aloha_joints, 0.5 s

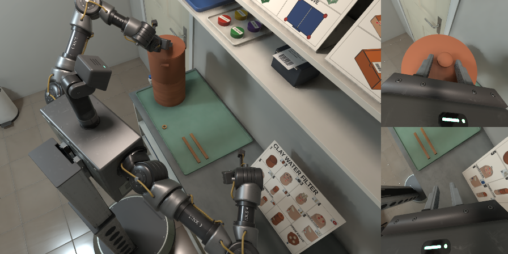R joints 133 94 -121 134 -71 12 -99, 367 -412 258, 30 40 -87, 81 -59 0, 26. L joints 133 19 -130 111 -70 -21 17, 645 261 411, 74 30 -61, 37 -93 0, 52. Torso joints 847. Base. Camera -137 -631 1317, 43 39 -81, 68 -73 1
[2.313, 0.329, -2.262, 1.930, -1.225, -0.362, 0.302, 0.48, 2.316, 1.647, -2.104, 2.337, -1.241, 0.213, -1.728, 0.24, 0.847, 0.000, 0.000, 0.000]

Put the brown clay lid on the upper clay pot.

[2.453, 0.437, -2.180, 2.122, -1.246, -0.211, 0.185, 0.48, 2.318, 1.644, -2.101, 2.346, -1.242, 0.211, -1.716, 0.24, 0.846, 0.000, 0.000, 0.000]
